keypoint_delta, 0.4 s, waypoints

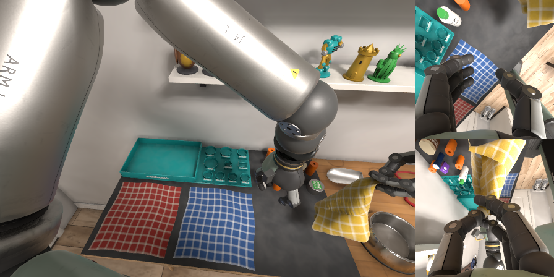R 374 330 216, -55 80 22, -19 14 -97, 0, tips 0 -3 144, 23 -8 143, 0 12 150, -23 -6 143. L 181 433 251, 11 99 9, 43 4 -90, 36, tips 0 28 145, 23 -26 147, 0 -26 147, -23 -26 147. Base. Camera 651, 0 69 72, 100 0 0

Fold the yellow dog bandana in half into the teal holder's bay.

R500500500501499505499501496t500514492i500499500m500482493r500500500 L484502502525492505506503482t500499500i500500499m500500500r500500500 B500500500
